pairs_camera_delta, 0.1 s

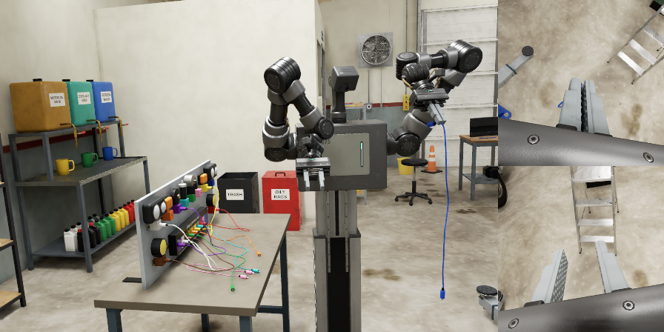R 207 64 1370, -4 62 -78, -100 4 8, 33. L 615 -147 1401, 17 81 -56, -98 8 -18, 3. Base. Camera 1584, -5 -98 -17

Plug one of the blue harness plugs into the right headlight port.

R: position x=+0 y=+0 z=+0 | L: position x=+0 y=+0 z=+0 grip=+1 | base forward=-4 left=+0 turn_left=+0.0
